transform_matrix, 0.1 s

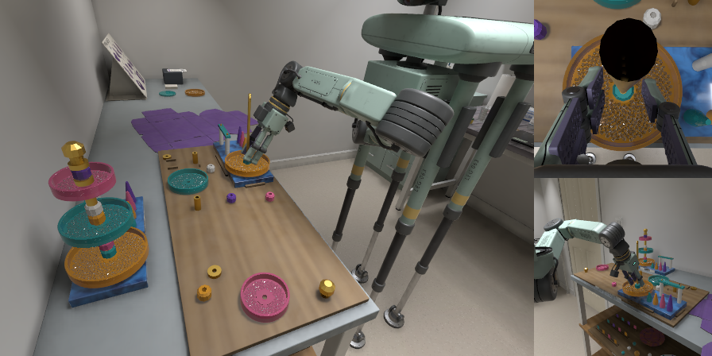R 595 -84 82, 51 1 -86, 2 -100 0, 40. Base. Camera 836 596 450, -35 -77 -53, -93 37 7
matrix: 0.859 0.018 0.512 0.595 0.018 -1.000 0.005 -0.084 0.512 0.005 -0.859 0.082; gripper: 0.040
base: 0.000 0.000 0.000

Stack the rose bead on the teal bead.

matrix: 0.854 0.105 0.509 0.581 0.088 -0.994 0.057 -0.080 0.513 -0.004 -0.859 0.110
